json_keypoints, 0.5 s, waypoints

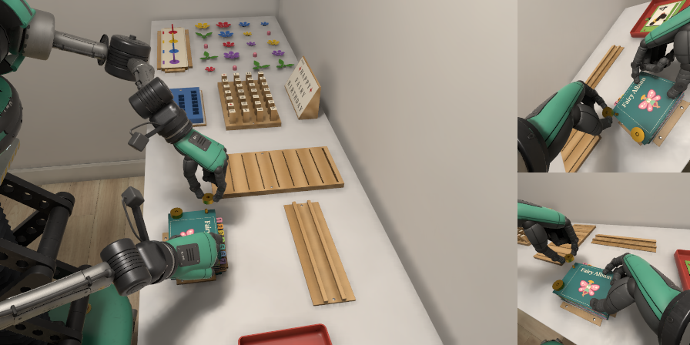R 460 -189 59, -8 67 -74, 99 12 0, 38, tips 18 11 125, 16 84 125, 6 44 72, -10 41 65, -22 39 58. L 489 -77 89, -1 0 -100, -93 36 0, 8, tips 16 -32 124, 16 -65 125, 6 -45 63, -10 -43 56, -22 -41 51. Base. Camera 502 -804 719, 10 78 -62, 99 -11 2
{"right": {"points": [469.0, -269.2, 147.8, 430.9, -192.0, 59.4, 488.4, -185.1, 59.6], "thumb": [17.8, 10.8, 124.6], "index": [16.2, 83.7, 125.1], "middle": [6.3, 43.5, 72.4], "ring": [-10.0, 40.5, 64.7], "little": [-21.7, 39.1, 58.1]}, "left": {"points": [490.0, -77.2, 209.1, 476.3, -72.1, 89.2, 502.4, -82.1, 89.0], "thumb": [15.6, -31.9, 123.8], "index": [15.6, -64.8, 125.2], "middle": [6.4, -44.7, 63.0], "ring": [-9.9, -43.2, 55.9], "little": [-21.6, -41.3, 51.1]}, "base": [0.0, 0.0, 0.000]}

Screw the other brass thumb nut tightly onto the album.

{"right": {"points": [468.8, -269.3, 144.2, 430.3, -192.5, 55.6, 487.6, -185.6, 55.5], "thumb": [14.8, 10.8, 124.6], "index": [15.3, 83.6, 125.1], "middle": [6.3, 43.7, 72.1], "ring": [-10.1, 40.6, 64.9], "little": [-21.1, 39.0, 57.4]}, "left": {"points": [486.7, -82.7, 198.7, 475.8, -79.5, 78.8, 494.4, -86.9, 78.6], "thumb": [17.1, -44.8, 119.9], "index": [17.1, -51.6, 121.8], "middle": [6.4, -44.8, 63.0], "ring": [-10.0, -43.5, 55.7], "little": [-21.2, -41.3, 51.1]}}
